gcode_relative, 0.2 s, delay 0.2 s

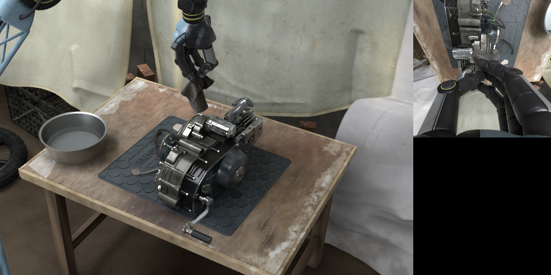R 398 -733 914, 8 -10 -99, 79 62 0, 0, tips 0 -8 174, 30 -3 176, 0 14 181, -30 -1 176. Camera -1078 -326 1810, 77 -23 -59, -27 -96 2

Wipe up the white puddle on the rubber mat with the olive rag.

G91 G1 X41.4 Y10.3 Z-16.7 A0.1 B-0.3 C0.0 S0.0
